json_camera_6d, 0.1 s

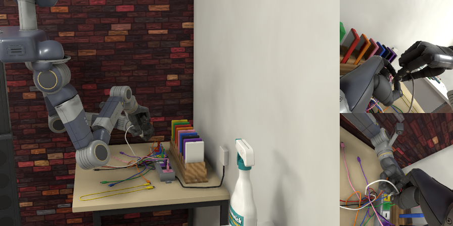R -125 73 1932, 28 90 33, 19 -39 90, 0, tips 15 36 124, 16 55 126, 7 44 73, -10 40 65, -21 39 59. L -121 94 1931, -6 39 -92, -98 15 13, 4, tips 17 -33 106, 18 -60 108, 6 -45 63, -10 -43 56, -22 -42 51. Base. Camera 739, -1 -97 -26
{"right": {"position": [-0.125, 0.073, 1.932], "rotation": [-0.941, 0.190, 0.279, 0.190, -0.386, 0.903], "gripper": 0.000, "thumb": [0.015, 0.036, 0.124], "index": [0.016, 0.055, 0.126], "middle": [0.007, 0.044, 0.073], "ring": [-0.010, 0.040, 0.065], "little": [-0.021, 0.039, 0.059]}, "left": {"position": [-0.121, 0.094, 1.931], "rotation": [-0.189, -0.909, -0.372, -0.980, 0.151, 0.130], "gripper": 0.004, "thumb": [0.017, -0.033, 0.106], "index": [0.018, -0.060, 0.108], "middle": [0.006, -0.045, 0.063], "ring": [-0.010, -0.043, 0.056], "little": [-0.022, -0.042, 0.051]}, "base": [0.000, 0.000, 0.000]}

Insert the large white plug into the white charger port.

{"right": {"position": [-0.124, 0.074, 1.932], "rotation": [-0.941, 0.189, 0.279, 0.190, -0.387, 0.902], "gripper": 0.000, "thumb": [0.016, 0.047, 0.120], "index": [0.018, 0.044, 0.122], "middle": [0.007, 0.044, 0.070], "ring": [-0.010, 0.040, 0.062], "little": [-0.020, 0.039, 0.056]}, "left": {"position": [-0.121, 0.094, 1.931], "rotation": [-0.189, -0.909, -0.372, -0.980, 0.151, 0.130], "gripper": 0.004, "thumb": [0.017, -0.032, 0.106], "index": [0.018, -0.061, 0.108], "middle": [0.007, -0.044, 0.063], "ring": [-0.010, -0.042, 0.056], "little": [-0.021, -0.041, 0.051]}, "base": [0.000, 0.000, 0.000]}
